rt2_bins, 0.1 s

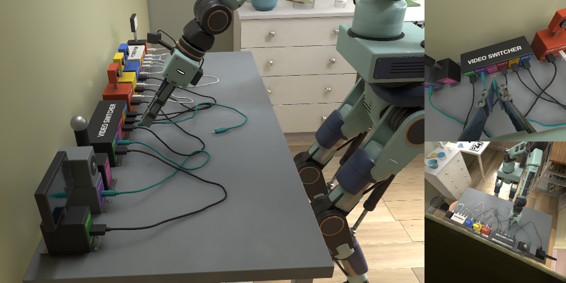R 647 248 880, 56 1 -83, 1 -100 -1, 10. Base. Camera 516 1093 1313, -2 -86 -51, -100 3 -2

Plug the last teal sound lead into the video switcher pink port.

0 133 128 120 128 128 128 255 128 128 128
